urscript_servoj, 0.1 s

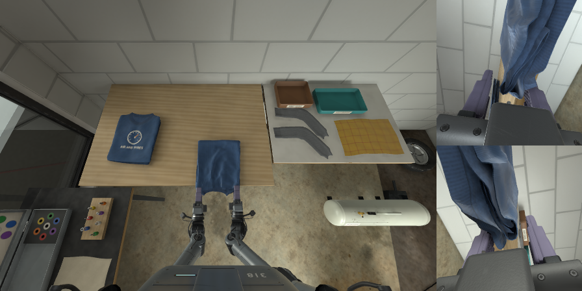R joints -17 -4 -37 46 54 45 -59, 299 -104 21, 100 0 -7, 7 0 100, 48. L joints -25 -7 -21 56 29 52 -80, 288 109 22, 100 0 -7, -7 0 -100, 48. Torso joints 698. Base. Head 0 69. Camera 216 0 925, 36 0 -93, 0 -100 0
servoj([-0.3036, -0.0713, -0.6488, 0.8088, 0.9470, 0.7902, -1.0320]) # right
rq_move(124) # right
servoj([-0.4327, -0.1136, -0.3696, 0.9779, 0.5120, 0.9063, -1.3977]) # left
rq_move(125) # left
set_torso([0.698])
set_base([0.000, 0.000, 0.0000])
set_head([-0.0001, 1.1988])

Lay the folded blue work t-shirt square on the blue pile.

servoj([-0.3158, -0.0505, -0.6716, 0.8536, 0.9514, 0.7594, -1.0407]) # right
servoj([-0.4398, -0.1073, -0.3808, 1.0145, 0.5157, 0.8771, -1.4040]) # left
